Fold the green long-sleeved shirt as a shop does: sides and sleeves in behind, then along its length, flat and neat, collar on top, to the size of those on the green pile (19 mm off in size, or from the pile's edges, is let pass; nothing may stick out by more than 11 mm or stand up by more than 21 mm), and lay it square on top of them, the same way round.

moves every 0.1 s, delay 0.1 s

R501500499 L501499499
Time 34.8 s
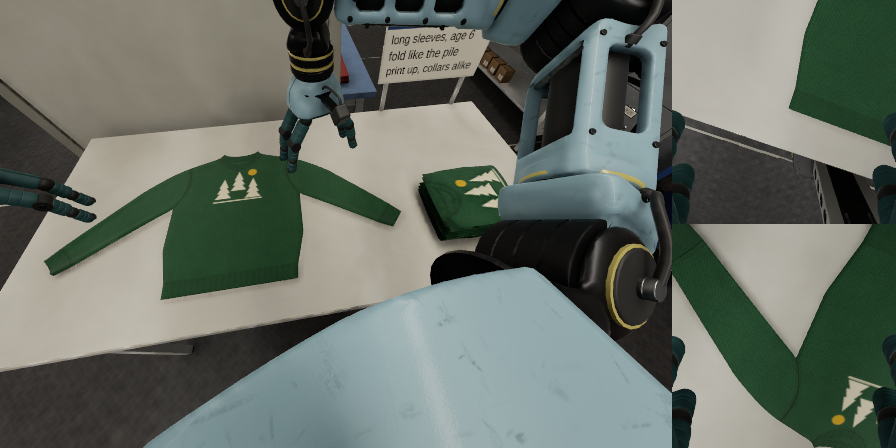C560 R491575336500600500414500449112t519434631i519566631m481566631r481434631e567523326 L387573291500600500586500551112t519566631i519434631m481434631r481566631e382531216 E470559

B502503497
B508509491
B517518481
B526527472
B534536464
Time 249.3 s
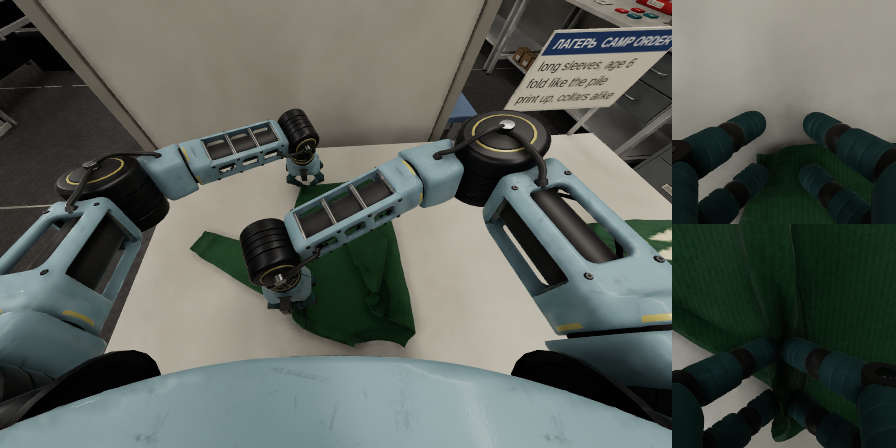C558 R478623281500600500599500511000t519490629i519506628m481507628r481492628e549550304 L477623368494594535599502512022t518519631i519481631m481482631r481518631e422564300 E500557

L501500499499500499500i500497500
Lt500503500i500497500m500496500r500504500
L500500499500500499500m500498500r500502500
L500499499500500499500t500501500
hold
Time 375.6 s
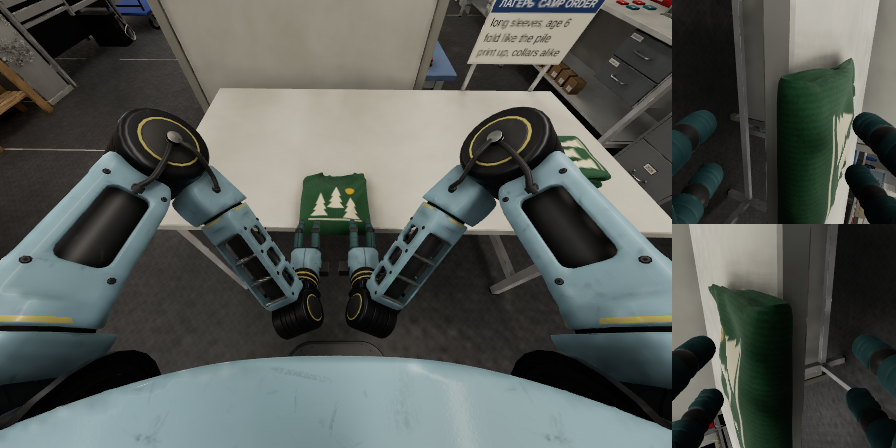C558 R514628318499545589500589455079t519452631i519548631m481548631r481453631e556550305 L483628318499545589500411545079t518548631i519453631m481453632r481548631e443550304 E500557

R500499510t500501500i500498500m500498500r500501500e501492500 L500499510
R500500517i500499500m500499500 L500499517t500496500i500506500m500505500r500494500
R500500521 L500500521t500498500i500501500m500501500r500498500
R500500523t500505500i500493500m500493500r500507500 L500500523t500496500i500506500m500506500r500494500
R500499523t500501500i500499500m500499500r500501500 L499500523t500501500i500499500m500499500r500501500
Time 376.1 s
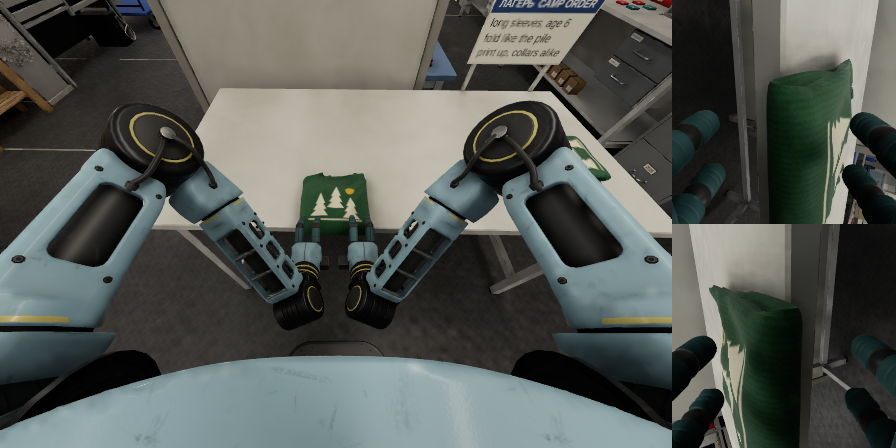C558 R514628323499545589500589455078t519453631i519547631m481547631r481453631e556548305 L483628322499545589500411545074t518546631i519455631m481455632r481545631e442549305 E500557

R500499519t500505500i500493500m500493500r500506500 L500499520t500497500i500506500m500505500r500495500
R500499515t500501500i500499500m500499500r500501500 L500499515t501500500i500500499m500500499r500500499
R500498510 L500499510t500496500i500506500m500506500r500494500
Rt500501500i500499500m500499500 L500498505i500501500m500502500r500498500
R500497502t500504500i500494500m500494500r500506500 L500497502t500495500i500508500m500508500r500492500
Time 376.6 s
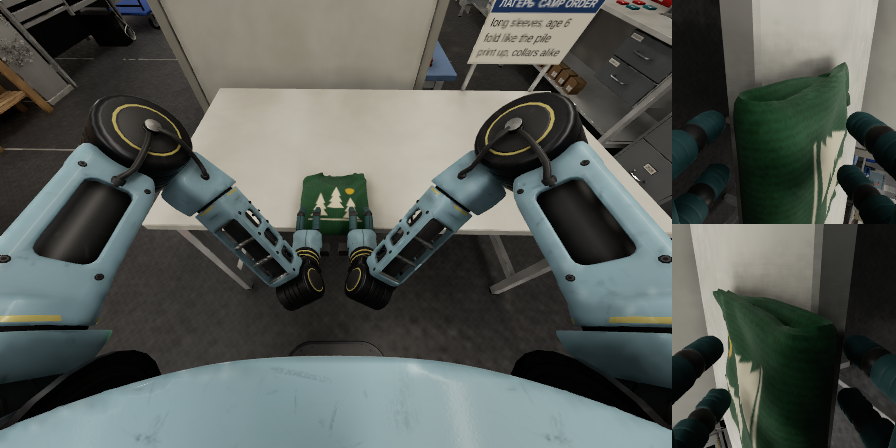C558 R514628330499545589500589455069t519457631i519542631m481542631r481457631e558546305 L483628330499545589500411545070t519544631i519458631m481458631r481542631e439546304 E500557

R500497500i500497500m500497500r500504500 L500496501i500501500m500502500r500498500
R500496500t500506500i500491500m500491500r500509500 L500496500t500496499i500507499m500507499r500493499
Rt500504500i500497500m500497500r500503500 Lt500497500i500501500m500501500r500499500
Rt500505499i500492499m500492499r500508499 L500498499t500496499i500507499m500507499r500493499
R500499498t500504500i500498500m500498500r500502500 L500499498t500496500i500502500m500502500r500498500
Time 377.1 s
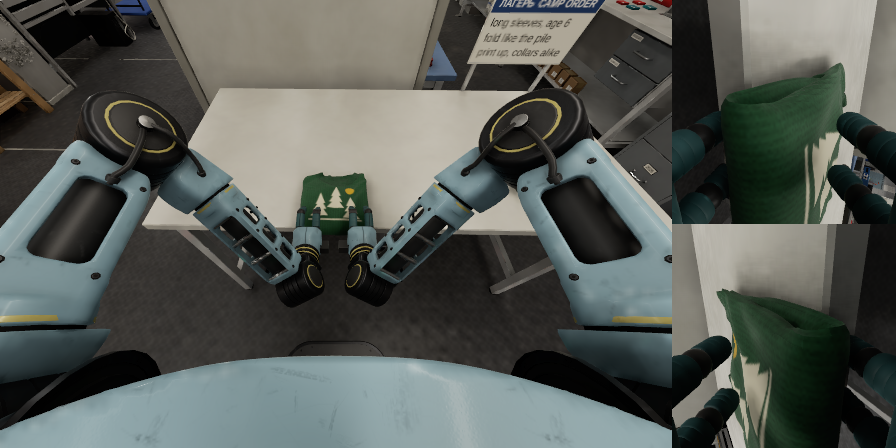C558 R514627331499545589500589455056t519463631i519536631m481536631r481464631e559545305 L483627331499545589500411545057t519538631i519464631m481464631r481536631e438545304 E500557

R500500498t500504500i500493499m500493499r500507499 L500500498t500495499i500507499m500507499r500493499
R500501497t500509499i500486498m500487498r500513498 L500501497t500496500i500502500m500502500r500498500
Rt500514497i500479495m500479495r500521495 L500502497t500495500i500508499m500508499r500492499
R500502498t500513498i500481496m500482496r500518496 L500502497t500496501i500502501m500503501r500498501
R500501498t500499502i500503502m500505502r500495502 Lt500496500i500506500m500506500r500494500
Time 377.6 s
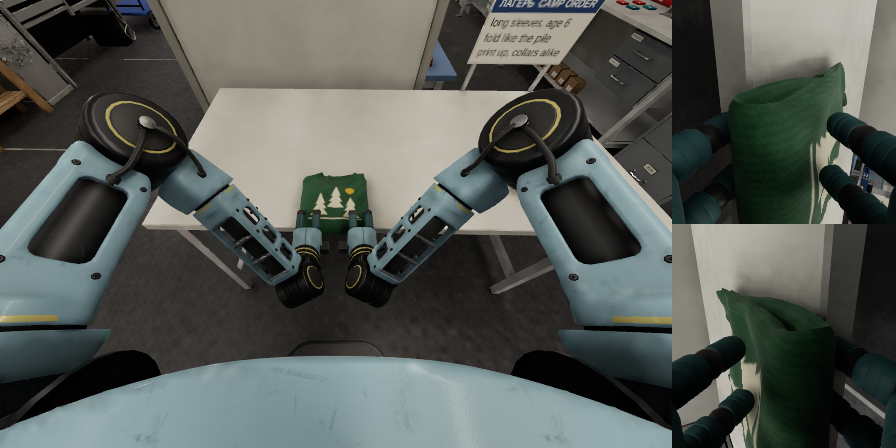C558 R514628330499545589500589455037t519473630i519526630m481524629r481476630e559545305 L483627330499545589500411545046t519532630i519470630m481469631r481530630e439546304 E500557

R500501499t500496502i500504502m500505503r500495503 L500502498t500490498i500514497m500514497r500486497
R500502499i500508503m500511503r500489503 L500502498t500498500i500504500m500504500r500497500
Rt500500501i500502501m500506502r500498501 L500502498t500492499i500511498m500511498r500489498
R500503499t500504499i500494499m500500501r500505499 L500502498t500500501i500500501m500501501r500499501
R500502498t500509498i500486497m500489498r500514497 L500501497t500492498i500511497m500511497r500488497
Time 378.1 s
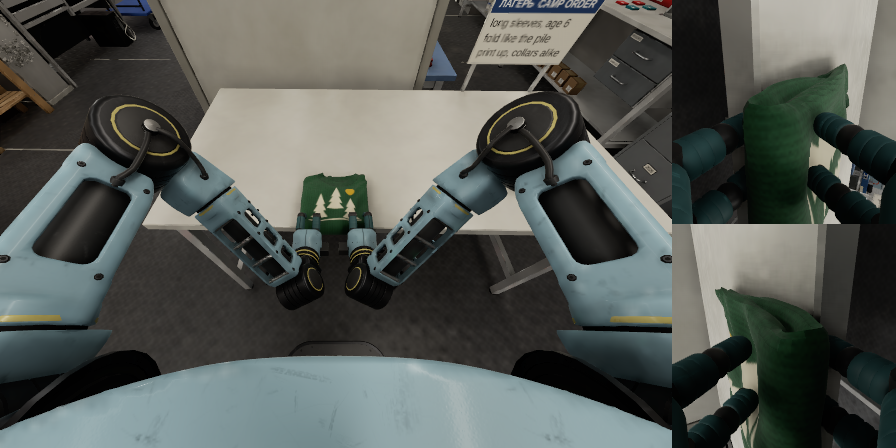C558 R514628330499545589500589455036t519474631i519526631m481522630r481475631e559546305 L483628330499545589500411545029t519525630i519479630m481479630r481521630e439547304 E500557

R500501497t500515495i500476492m500477492r500524492 L500501497t500486495i500520492m500521492r500479492e503500500
R500501497t500516495i500475491m500476491r500524491 L500501497t500481493i500527487m500527487r500472487e504499500
R500501498t500519492i500470484m500471484r500529484 L500502497t500484494i500523489m500525488r500475488
R500502498t500514495i500479489m500474487r500527486 Lr500475487
R500502497t500512496i500482491m500476488r500526487 L500502497t500488495r500474487
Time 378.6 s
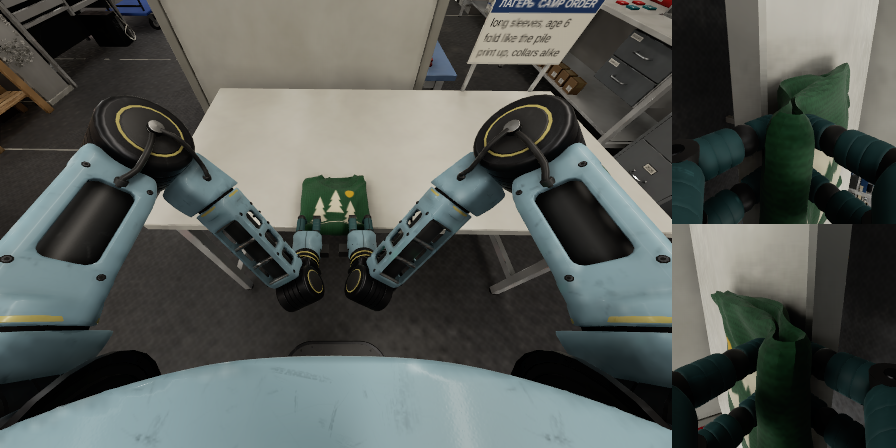C558 R514629329499545589500589455003t519488627i519508626m481511628r481486629e558547305 L483629329499545589500411545004t519513627i519493626m481488628r481514629e440547304 E500557

R500502497t500514495i500480489m500474486r500528485 Lt500485494i500521488m500526485r500471484
R500502497t500516493i500476486m500471483r500532482 L500502497t500483493i500523486m500528483r500469482
Li500524485m500529482r500468481
Ri500477486m500472484r500531482 Lt500483492
Rt500515493i500478487m500473485r500530483 Lt500482492i500525485m500529482
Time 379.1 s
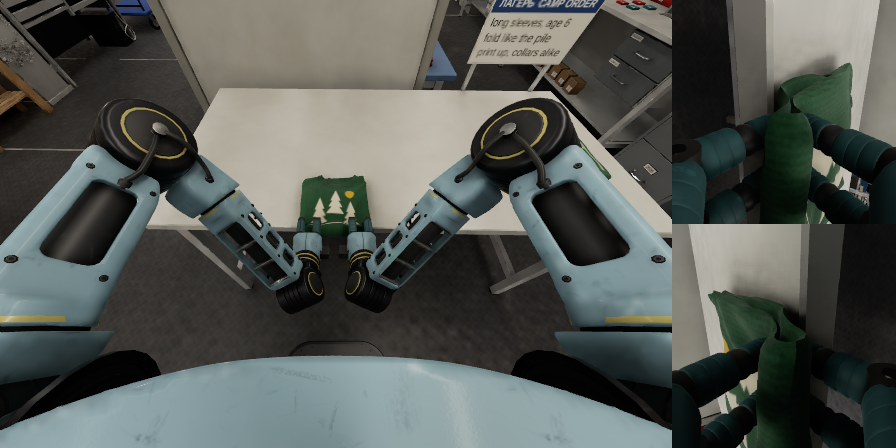C558 R514630329499545589500589455002t519489628i519508627m481511629r481486630e558548305 L483630328499545589500411545004t519512628i519493627m481489628r481514629e440548304 E500557

Rt500516493i500476486m500472483r500532482 Lr500467481
Rt500517491i500475484m500470481r500533480
R500500498i500474483r500534479 L500500498t500482491i500526484m500530482
Rt500518491m500469480 Lr500467480
hold
Lt500481491r500466480
hold
hold
Li500526483r500466479
Lm500531480
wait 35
R500497500499500500500 L500497499499500500500
R500494500498500500500 L500495500498500500500
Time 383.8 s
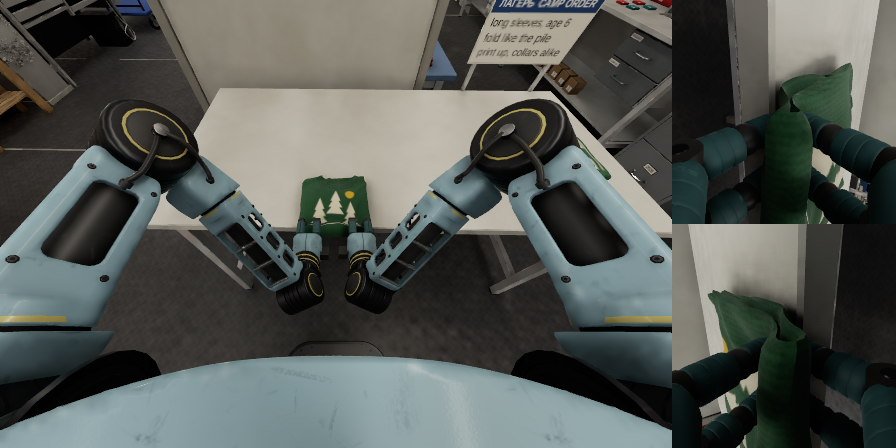C558 R514630328499545589500589455002t519489628i519508628m481510629r481486630e558548305 L483630328499545589500411545003t519512629i519493628m481489629r481514630e441548304 E500557

R501491500496500500500e505486499 L500491500496500500500
R500488501495500500500 L500488501495500500500
R500484502495500499500 L500484501494500500500
R500482502494500499500 L500482502494500500500
R500481502494500500500r500534479 L500481502493500500500
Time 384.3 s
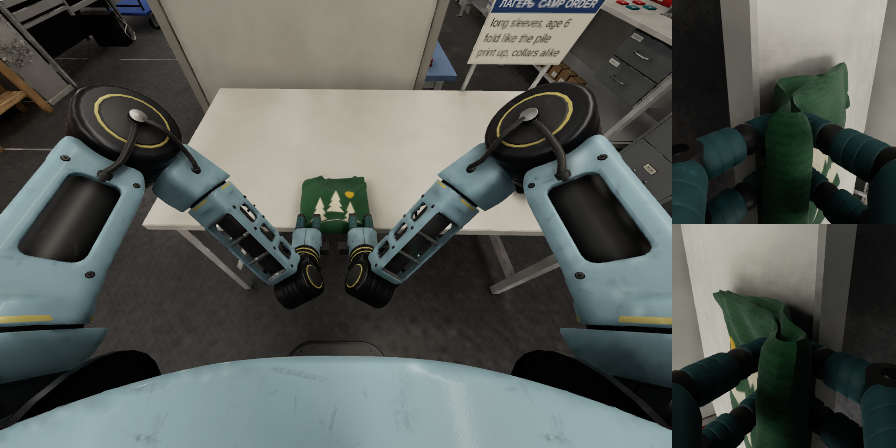C558 R514626329499550587501587450002t519489628i519508628m481510629r481486630e560543305 L483626328499550587499413550003t519512629i519493628m481489629r481514630e438544304 E500557

R500480502493500500500 L500480503493500500500
R500479504493500500500 L500479504493500500500
R500478506493500500500i500473483 L500478506493500500500
R500476509492500500500e519474491 L500476509493500500500
R500474512492500500500e519473489 L500475512492500500500
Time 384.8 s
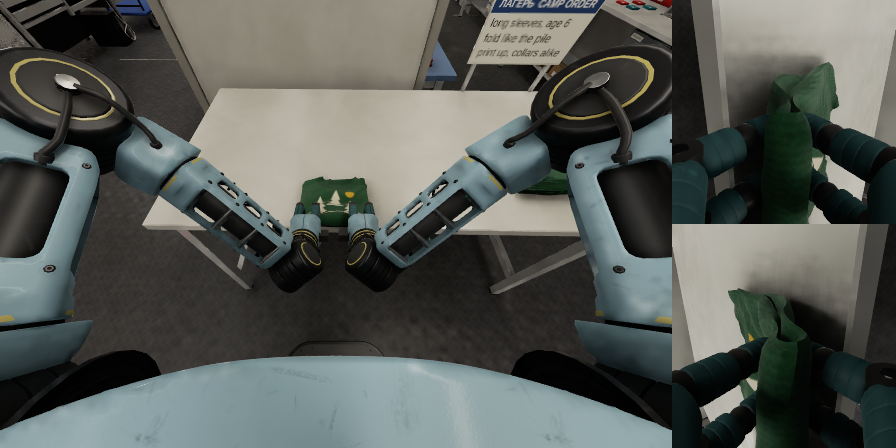C558 R514619330499558582501582442002t519490628i519508628m481510629r481487630e566535303 L483619330499558581499419558003t519512629i519493628m481489629r481513630e431535302 E500557

R500473515492500500500e520473488 L500473515492500500500e482473487
R500473516492500501500e519476487 L500473517492500500500
R500473517492500501500 L500473517492500499500
R500474517492500501500 L500474517492500499500
R500475517493500500500 L501476517493500499500
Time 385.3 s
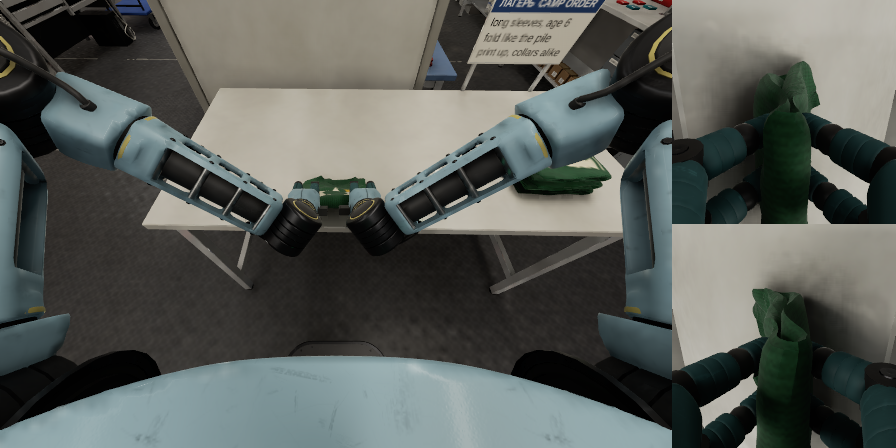C558 R514609336499567575501575433002t519489628i519508628m481510629r481487630e573525299 L483609336499567574499426567003t519512629i519492628m481489629r481513630e424525297 E500557

R499477517494500500500 L500477517493500500500
R500478518494500500500 L500478517494500500500i500527482
R500479518494500500500 L500479518494500500500
R500480517494500500500 L500480518495500500500
R500482517495500500500 L500482517495500500500e497492495
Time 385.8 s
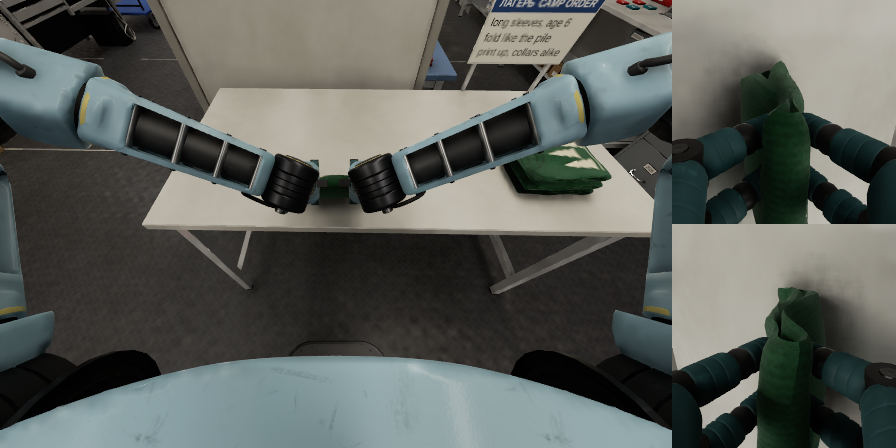C558 R514600343500573568501568427002t519490628i519508628m481511629r481487630e578520295 L483600343499573568499432573003t519512628i519492628m481489629r481513630e420520293 E500557

R500484514496500501500 L500485514496500500500
R500488512 L500488511
R500492507 L500492507
R500495503499500500500 L500495503499500500500
hold
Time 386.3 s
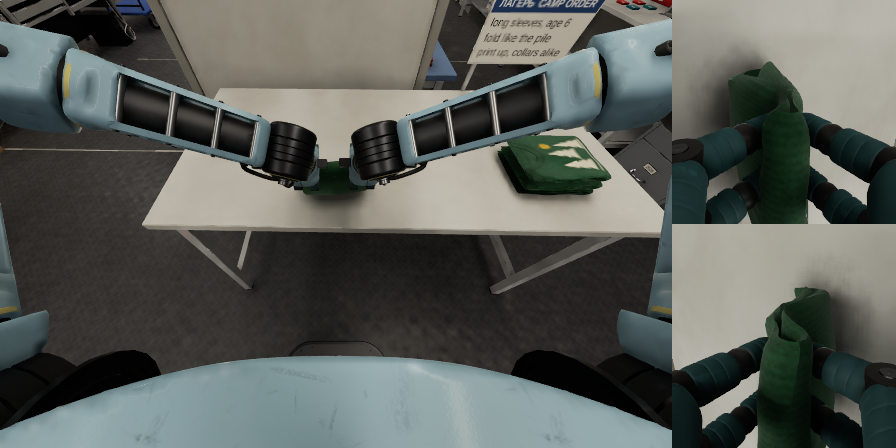C558 R514596348499576565500565424002t519490628i519508628m481511629r481487630e580518294 L483596348499576565499435576003t519512628i519492628m481489629r481513630e419518292 E500557

hold
hold
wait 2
R500498499e498497500 L500498499
R500493499e498491500 L500493499e501494500
R500484499e498483500 L500484499e501485500
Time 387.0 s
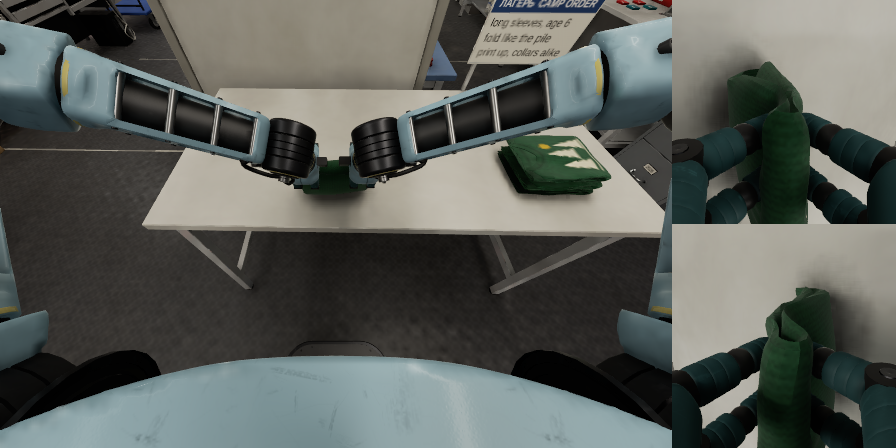C558 R514595349499577564501564423002t519490628i519508628m481511629r481487630e580518293 L483595348499577564499436577003t519512628i519492628m481489629r481513630e419518292 E500557

R501475499e500476499 L500475499e500477500
R501467499e501471499 L500467499e499471499
R501465499e501470499 L500465499e499470499
R500467499e500471500 L500467499e499470499
R500469499e500472500 L500469499e500472500
